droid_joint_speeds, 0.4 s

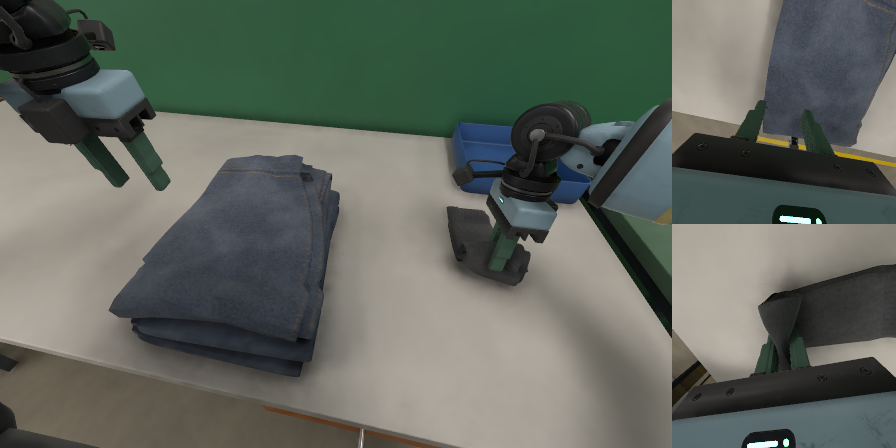R joints 127 33 -96 83 -76 96 -39, 545 -199 859, -24 0 -97, 97 -3 -24, 15. L joints 137 61 -76 112 -76 108 55, 462 313 1019, 8 -2 -100, 3 -100 2, 50. Torso joints 322. Base. Head 10 45. Camera 221 14 1224, 70 12 -71, 17 -98 0

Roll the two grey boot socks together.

[-0.03, -0.45, -0.16, -0.88, 0.28, 0.44, -0.73, 0.88, 0.00, 0.00, 0.00, 0.00, 0.00, 0.00, 0.00, 0.55, 0.000, 0.000, 0.000, 0.000, 0.00, 0.00]
